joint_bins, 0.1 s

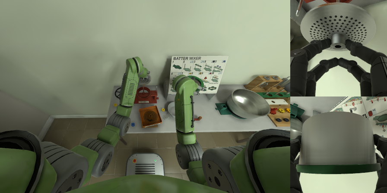R joints -5 -30 74 87 108 112 88, 532 -306 328, 55 -54 -64, 70 72 0, 112, tips 19 -65 149, 18 62 148, -18 68 146, -18 -71 145. L joints -19 18 32 82 140 115 52, 664 9 307, 60 -17 -78, 30 95 2, 18, tips 18 16 147, 18 -18 147, -18 -6 143, -18 5 143. Torso joints 837. Base. Head 0 55. Camera 107 -1 813, 58 0 -82, 0 -100 0

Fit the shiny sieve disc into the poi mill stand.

128 128 128 128 128 128 128 196 128 128 128 128 128 128 128 128 128 128 128 128 128 127 127 128 129 126 129 5 128 128 128 128 128 128 128 128 128 128 128 128 128 128 128 128 128 128
